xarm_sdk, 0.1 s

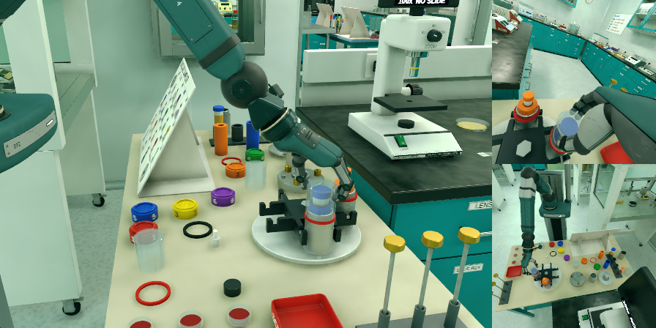R 690 -32 143, 16 29 -94, 87 -49 0, 47, tips 17 16 124, 21 77 125, 4 77 125. Base. Camera 554 -738 485, 0 92 -39, 100 0 0
arm.set_servo_cartesian([689.5, -31.6, 142.9, 179.7, -19.3, 60.9])
arm.set_gripper_position(412)
arm.move_thumb(16.7, 15.5, 124.4)
arm.move_index(21.1, 77.3, 125.5)
arm.move_middle(4.2, 76.9, 125.1)
base.move(0.0, 0.0, 0.0)

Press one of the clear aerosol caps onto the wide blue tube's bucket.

arm.set_servo_cartesian([689.5, -31.6, 142.7, 180.2, -19.2, 60.7])
arm.set_gripper_position(283)
arm.move_thumb(19.4, 43.4, 118.3)
arm.move_index(20.0, 59.0, 122.2)
arm.move_middle(3.8, 68.0, 122.3)
base.move(0.1, 0.0, 0.0)
